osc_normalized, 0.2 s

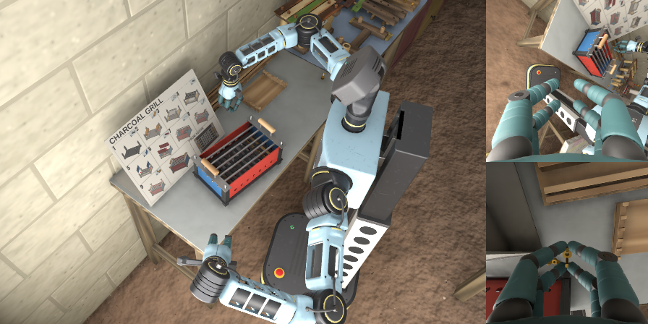R 497 -226 889, 0 0 -100, -48 -88 0, 0, tips 19 -7 130, 19 8 130, -19 7 130, -19 -7 130. L 301 432 1100, 13 -63 -77, 14 -75 64, 20, tips 19 18 131, 19 -18 131, -19 -18 131, -19 18 131. Base. Camera 142 840 2157, 15 -54 -83, -95 -31 3

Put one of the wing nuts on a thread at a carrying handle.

[0.031, 0.275, 0.108, 0.003, -0.006, 0.013, 1.00, 0.001, 0.016, -0.006, 0.000, -0.019, -0.013, 0.000, -0.020, -0.013, 0.000, 0.022, -0.013, 0.000, 0.000, 0.000, 0.000, 0.000, 0.000, 0.64, 0.000, 0.000, 0.000, 0.000, 0.000, 0.000, 0.000, 0.000, 0.000, 0.000, 0.000, 0.000, 0.000, 0.000, 0.000]
